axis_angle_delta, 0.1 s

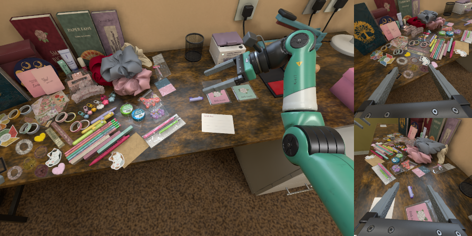R 545 -342 93, 54 61 -57, 75 -66 0, 73. L 580 268 95, 58 -58 -58, -70 -71 0, 80. Base. Camera 260 -39 466, 48 -31 -82, -54 -84 0

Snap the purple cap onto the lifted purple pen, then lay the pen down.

right position: 0.9 1.3 -2.6; rotation: 0.00 0.00 -1.00 1.0; gripper: 3.8
left position: 0.0 0.0 0.0
base: 0.0 0.0 0.0
